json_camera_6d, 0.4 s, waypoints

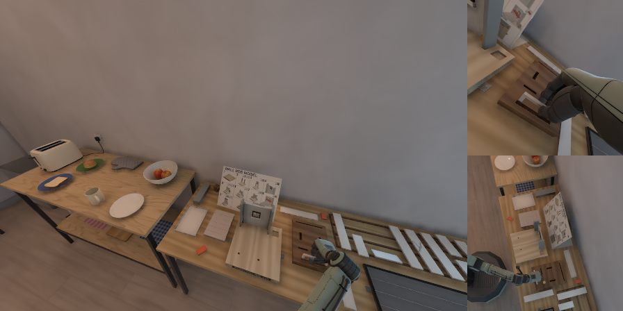R 419 521 792, 1 83 56, 29 -54 79, 3, tips 19 46 148, 31 68 150, 7 68 149, -14 51 68. Base. Head 31 33. Camera 957, 0 -84 -55
{"arm": {"position": [0.419, 0.521, 0.792], "rotation": [-0.956, -0.156, 0.247, 0.292, -0.536, 0.792], "gripper": 0.003, "thumb": [0.019, 0.046, 0.148], "index": [0.031, 0.068, 0.150], "middle": [0.007, 0.068, 0.149], "ring": [-0.014, 0.051, 0.068]}, "base": [0.000, 0.000, 0.000], "head": [0.540, 0.578]}

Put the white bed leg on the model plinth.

{"arm": {"position": [0.268, 0.498, 0.796], "rotation": [-0.958, -0.156, 0.242, 0.287, -0.464, 0.838], "gripper": 0.000, "thumb": [0.022, 0.064, 0.142], "index": [0.028, 0.058, 0.146], "middle": [0.007, 0.059, 0.146], "ring": [-0.014, 0.051, 0.067]}, "base": [0.000, 0.000, 0.000], "head": [0.540, 0.580]}
